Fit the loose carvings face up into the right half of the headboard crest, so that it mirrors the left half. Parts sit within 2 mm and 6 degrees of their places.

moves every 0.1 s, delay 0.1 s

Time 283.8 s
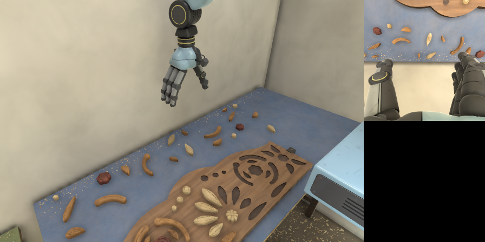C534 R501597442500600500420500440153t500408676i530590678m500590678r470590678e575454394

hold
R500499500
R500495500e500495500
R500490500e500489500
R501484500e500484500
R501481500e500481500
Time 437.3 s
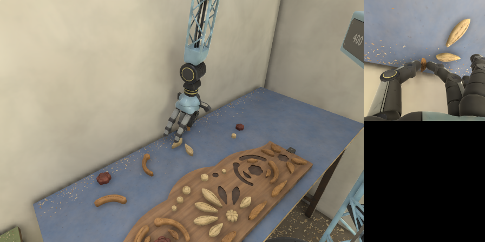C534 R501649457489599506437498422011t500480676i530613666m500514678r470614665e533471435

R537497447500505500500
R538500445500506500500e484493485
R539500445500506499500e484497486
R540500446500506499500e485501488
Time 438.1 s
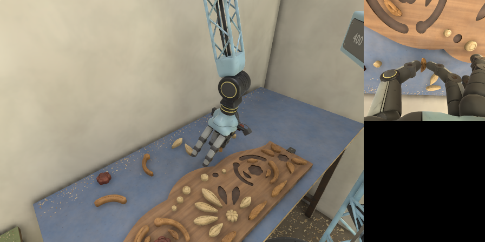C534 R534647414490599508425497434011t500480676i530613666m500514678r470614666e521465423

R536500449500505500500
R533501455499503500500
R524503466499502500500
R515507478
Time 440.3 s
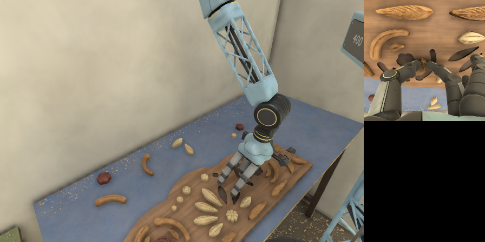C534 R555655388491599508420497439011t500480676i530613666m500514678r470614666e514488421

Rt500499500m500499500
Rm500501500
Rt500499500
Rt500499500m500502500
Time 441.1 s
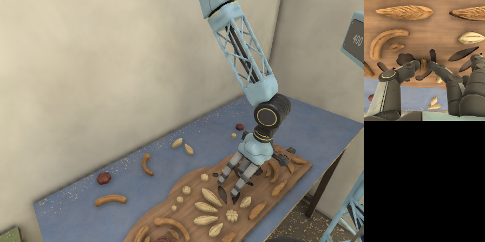C534 R555655388491599508420497439019t500476676i530614665m500518678r470614666e514487421

Ri500508494r500508493
Ri500506495r500505495
Ri500504497
R499493501r500503498e501491501
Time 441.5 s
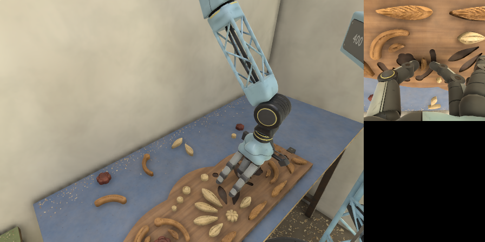C534 R555655388491599508421497439025t500475676i530623659m500523678r470622659e514487421

R498481502500501500500e503479500
R490477508500511499500e508467503
R478483519500528499500
R469491526499540499500
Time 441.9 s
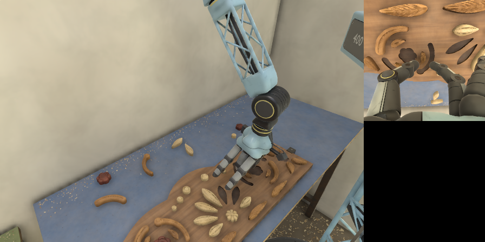C534 R552648390492599509414498448025t500475676i530624657m500523678r470625657e516480421

R469497526498545500500
R472499523498545500500e519483512
R475500521499545500500e517488511
R476500520499545501500e514490509
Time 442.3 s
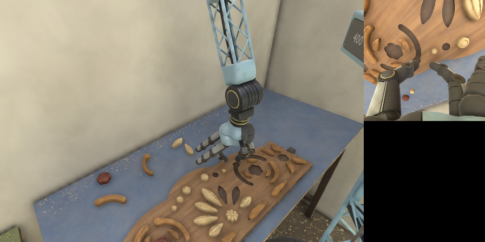C534 R539646400499600510401498510025t500475676i530624657m500523678r470625657e523469426

R477500518498545501500e512493507
R478500519499545501500e511495507
R479500519499544501500e508494505
R479500518499544502500
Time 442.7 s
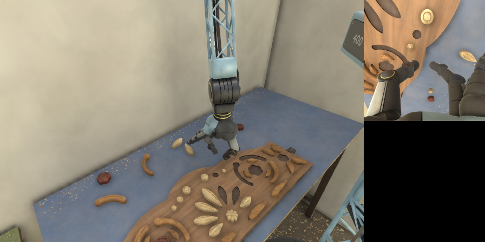C534 R530647408504600507428498569025t500475676i530624657m500523678r470625657e528466429

R479500517499545502500
R480500518500545502500
R479500519500544502500e504499503
R479500519501544502500e504500503
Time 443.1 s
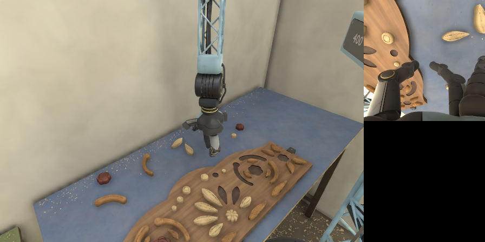C534 R521647415504600503485498599025t500475676i530624657m500523678r470625657e529464430

R478500519501545502500e504500503
R477500519501545501500e506503505
R476500520501544502500
R475504521501544502500
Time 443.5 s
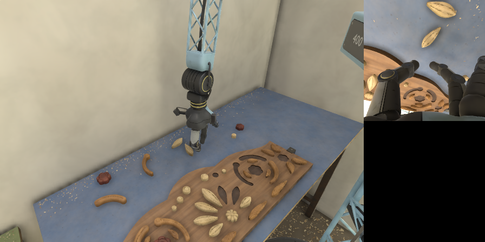C534 R511646423503600501549497587025t500475676i530624657m500523678r470625657e530465431

R475510523501543501500
R479515518501535501500
R489519509501523501500
R497516502501511501500
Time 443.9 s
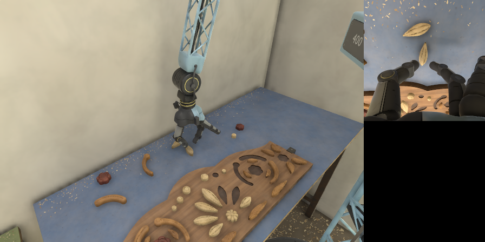C534 R501651430502600500588498548025t500475676i530624657m500523678r470625657e534471436

R501508499501504501500
hold
hold
hold
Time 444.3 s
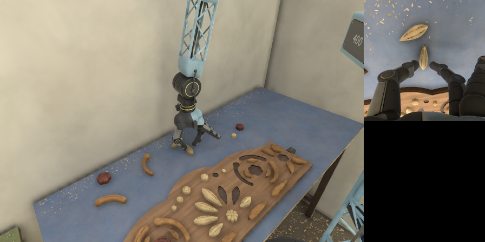C534 R501654430501600501591498542025t500475676i530624657m500523678r470625657e531474434

R498501501t500497500m500503500
R497503502500499499500t500496500m500504500
R498506502t500496500
R500508501
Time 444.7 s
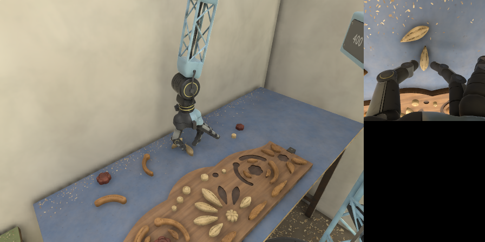C534 R501655431502600501590498543030t500472676i530624657m500526678r470625657e532475434

R500511499
R500511499
R500509500
R501506500
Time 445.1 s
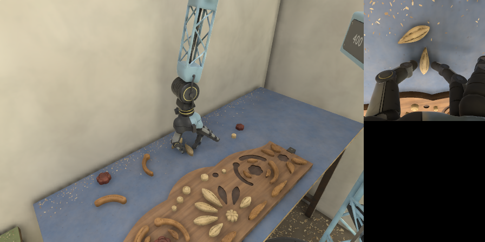C534 R501659431502600501590497543033t500471676i530624657m500527678r470625657e531479435

R501504500
hold
hold
Rt500501500m500497499
Rt500504500m500494499
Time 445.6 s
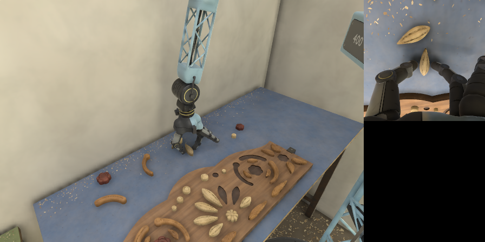C534 R500660431502600501590498543033t500471676i530624657m500527678r470625657e531480435

Rm500494500
R501501500t500504500
Rt500505500m500496500
hold
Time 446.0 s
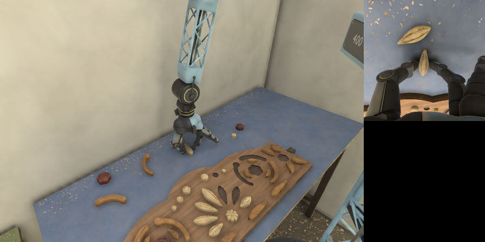C534 R500660431502600501590498543026t500473676i530624657m500522678r470625657e531480435

Rt500501500m500499500
Rt500503499i500498501m500494498r500498501
R501500500i500495504r500495504
R501490500i500493506r500493506
R502478498500498500500t500504499i500492506r500492506e501477497
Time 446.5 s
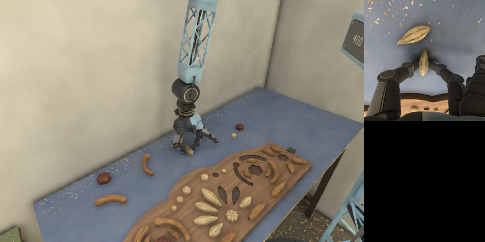C534 R501660431502600501590498543022t500474676i530621660m500520678r470621660e531480435

R507467489500487500500i500492506r500492506e497465491
R512466479500476500500i500494504r500494504
R514478474500472500500i500494504r500494504
R515491476500474499500
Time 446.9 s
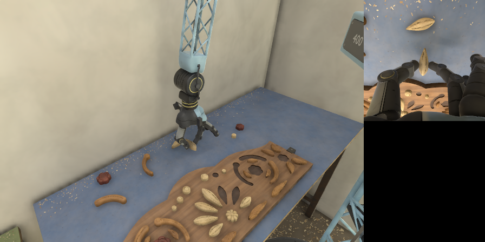C534 R503649427501600501582498558022t500475676i530613666m500520678r470613666e529468431

R515500477499476499500e500499500
R516501476499473499500e515504514
R519501472500466500500
R519500467500460500500
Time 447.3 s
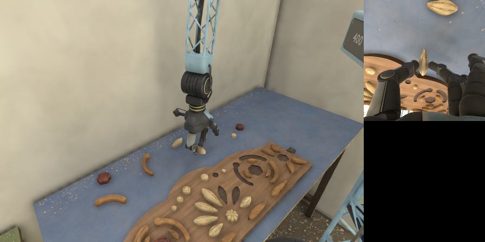C534 R511647416502600502549498587022t500475676i530609669m500520678r470609669e528465429

R518500465499458500500
R519499467499458500500
R520500469499458500500e494504496
R520500469499457500500e490505493
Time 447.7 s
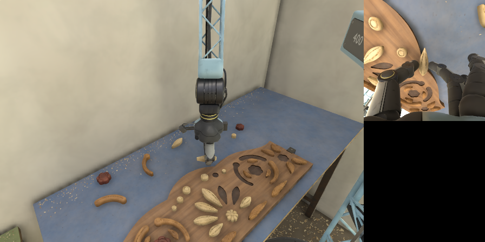C534 R519647402500600502489498599022t500475676i530609669m500520678r470609669e528466430

R520500467499457499500e485505489
R521499465499458499500e481506485
R523500463499458500500e478508483
R524500462500460500500e475511480
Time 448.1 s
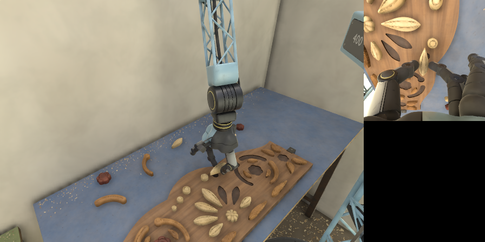C534 R528647389499600501433499574022t500475676i530609669m500520678r470609669e523468426

R523501462500465500500
R520503467500473499500
R514507478500483499500
R507507489500492500500
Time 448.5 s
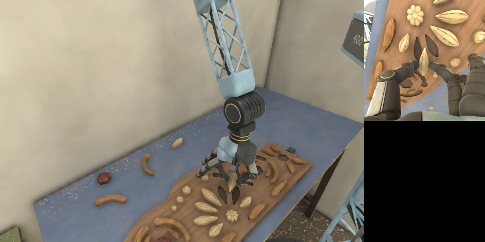C534 R538648374499600501407499536022t500475676i530609669m500520678r470609669e514474417

R502504497499497500500
R501501500
hold
hold
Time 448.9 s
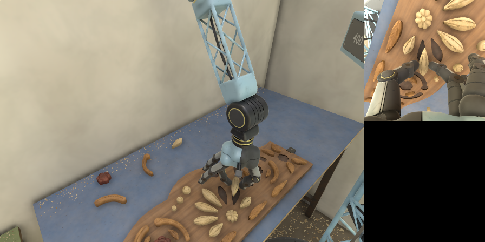C534 R539649373499600500405499532022t500475676i530609669m500520678r470609669e512477416

R500501494501500501500
R500502489
R501504488501499501500
R500505492
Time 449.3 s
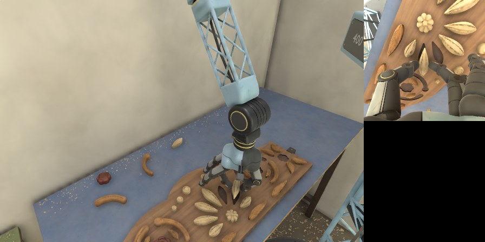C534 R539650370498600501405497531022t500475676i530609669m500520678r470609669e510479415

R501508496
R500509499
R500509500
R500506500
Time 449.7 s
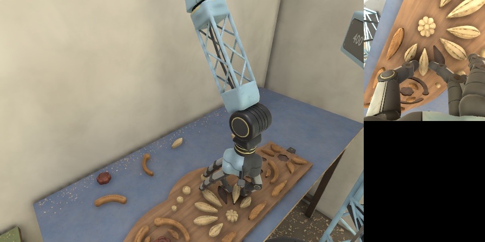C534 R539653369497600502405497531022t500475676i530609669m500520678r470609669e509483414

R500503500
R500501500500500501500
hold
hold
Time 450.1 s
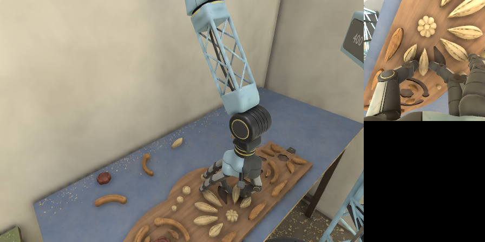C534 R539655369497600502405497531022t500475676i530609669m500520678r470609669e509485414

Rt500503499m500497499
Rt500501500m500499500
Rt500499500m500501500
hold
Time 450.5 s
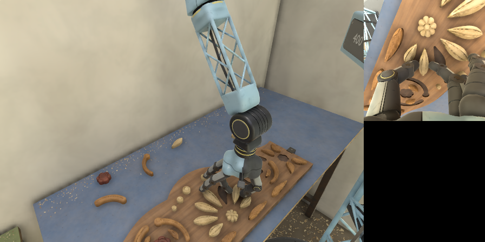C534 R539655369497600502405496531023t500475676i530609669m500521678r470609669e509485414

Rt500498500
Rt500498500m500501500
Rt500496500m500502500
hold
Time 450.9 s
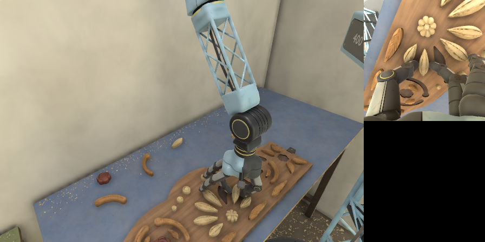C534 R539655369497600502405496531025t500474676i530609669m500522678r470609669e509485414

Rt500496500
hold
R500498500
R498487500t500498501
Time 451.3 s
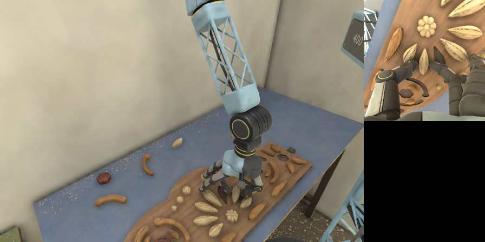C534 R539655369497600502405496531029t500471675i530609669m500523678r470609669e509485414

R493477501500499500500e499471495
R473479506500496500500t500501500i500505497m500502499r500505497e491463482
R451487512500492499500t500503500i500510493m500502500r500510493e482462467
R436495515500489499500i500512491r500512491
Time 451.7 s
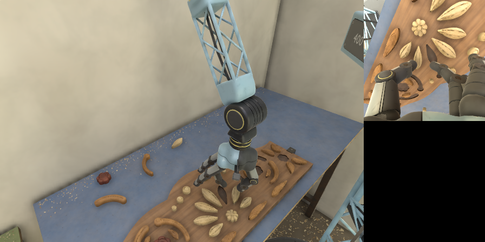C534 R535648370496600501404496529031t500469676i530610668m500524678r470610668e508476411

R433498515500487499500i500510492r500510492
R433500515500485500500i500507494
R433500515500483500500r500504497
R433500516500483499500
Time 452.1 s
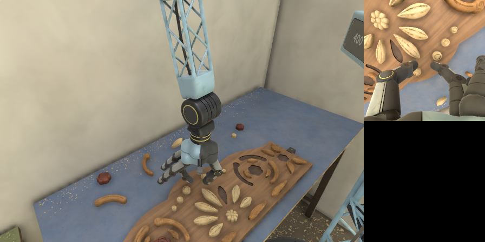C534 R504646375497600500400497508030t500472676i530623658m500525678r470623659e499464393

R433500516500482499500i500501499r500501499
R433500515500482500500
R434500515501481500500
R434500516501481500500r500503497
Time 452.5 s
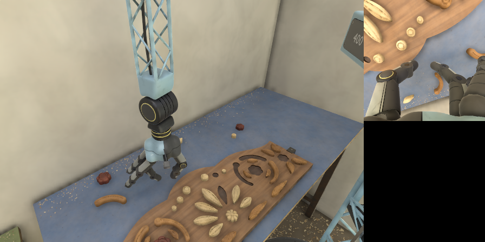C534 R476646381499600499402499482030t500472676i530624657m500525678r470622659e493463377

R434500515500482500500
R434501515500483501500e492520490
R433500516500484501500
R434501514501485501500
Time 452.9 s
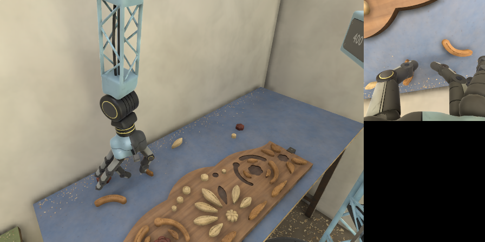C534 R448646386499600499410499457030t500472676i530624657m500525678r470622660e489469370

R435501514501486501500
R443507513500488500500
R454513512500491500500
R474518507500495501500
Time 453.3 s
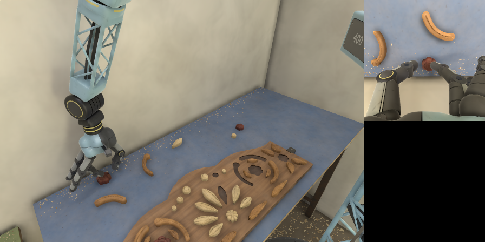C534 R423648391501600499420500440030t500472676i530624657m500525678r470622659e486483368

R491519502501498502500
R500513500
hold
R500500500500500501500
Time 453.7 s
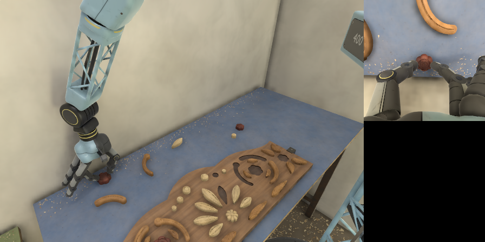C534 R418654392500600500422500437030t500472676i530624657m500525678r470622659e486494368

hold
Rt500499500m500502500
Rt500495500m500505500
Rt500492500m500508500
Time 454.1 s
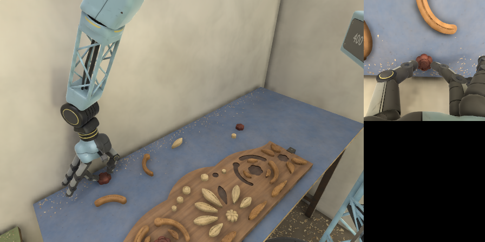C534 R418654392499600500422499437031t500472676i530624657m500526678r470622659e486494368

R500501500t500489500m500510500
Rt500489500m500510500
R501501501
R501501501t500496500
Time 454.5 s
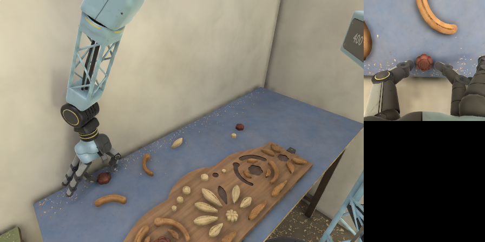C534 R418655392499600500422499437053t500461676i530624657m500537678r470622659e486494368

R501504500
R500508500
R500511500
R500511500
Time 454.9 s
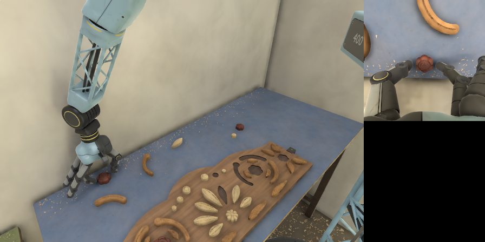C534 R418657392499600500422499437057t500459676i530624657m500539678r470622659e486496369

R500509500
R500506500
hold
R500501500
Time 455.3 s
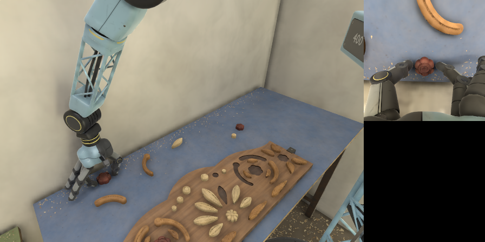C534 R418660392499600500422499437057t500459676i530624657m500539678r470622659e486500369

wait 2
Rt500502500m500498500r500503497
Rt500505500m500495500
hold
Rt500505500m500495500
Rt500505500m500495500
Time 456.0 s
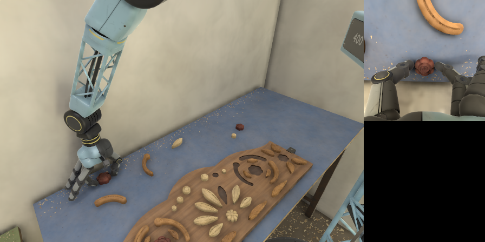C534 R418660392499600500422499437050t500462676i530624657m500535678r470621660e486500369

Rt500503499i500499502m500495499r500502498
R500498500t500504499i500494505m500494499r500499501
R500488500t500505499i500493506m500493498r500496503
R503475500499501500500i500492507r500495504
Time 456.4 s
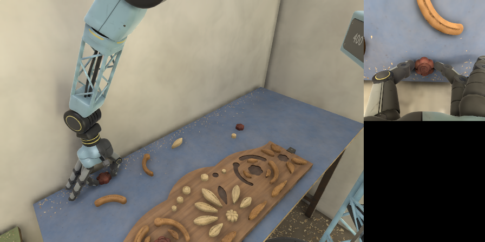C534 R419660392499600500422499437046t500464676i530621661m500534678r470620661e486500369

R517467500500505500500i500497502
R534468501500509500500m500494499r500494504
R551479500500513500500
R561492501500516499500i500496502r500496503
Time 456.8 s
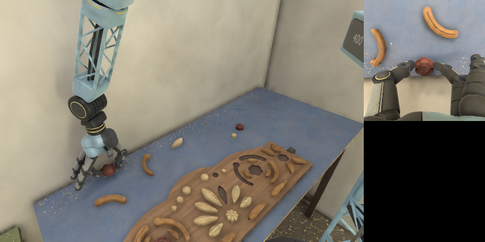C534 R428648392498600500417499445046t500464676i530614666m500533678r470613666e486484370

R567499500499519499500i500494504r500495503
R567500501499520499500i500493504
R567499501500522499500i500494504r500497502
R567500500500523499500r500497502
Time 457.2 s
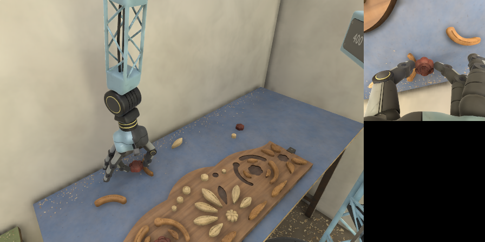C534 R455647393498600500405498469046t500465676i530608669m500533678r470608670e490470375

R566500500500524499500
R567500501500525499500
R566499501500525500500
R567500499499525500500
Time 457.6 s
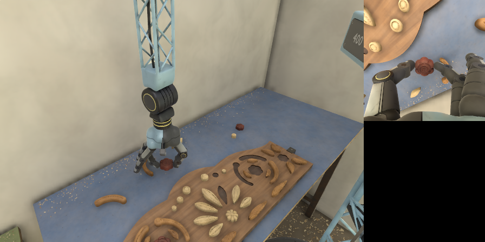C534 R483647394499600501400499505046t500465676i530605671m500533678r470606671e495464385

R567500500499525499500e531499550
R566500500499525499500e536502553
R565499500500524500500e537505550
R564499500500523500500e536508544
